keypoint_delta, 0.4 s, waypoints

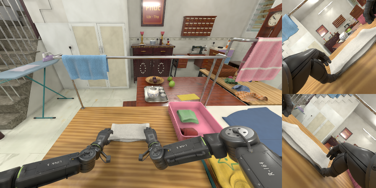R 34 562 402, -10 84 53, -16 -54 82, 35, tips 13 16 105, 18 63 105, 3 63 105, -11 64 102, -23 65 91. L -189 562 395, 8 83 54, -13 55 -82, 35, tips 13 -16 104, 17 -64 105, 3 -63 105, -11 -64 102, -23 -65 92. Base. Head 0 32. Camera 1381, 0 53 85, 100 0 0

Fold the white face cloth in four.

R493491550505509471502515485t500500499i500500500m500500500r500500500l500500500 L504490553497508473498519479t500500500i500500500m500500500r500500500l500500500 B500500500 E500500
